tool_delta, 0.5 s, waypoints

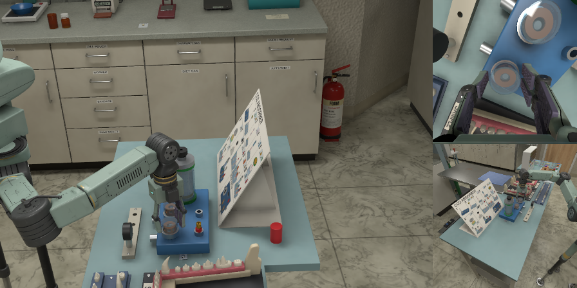R -164 1005 1290, 0 100 0, 86 0 51, 54. Base. Camera 1090, -2 50 86, 100 3 0

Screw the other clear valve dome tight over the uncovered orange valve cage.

R500500500500500405487
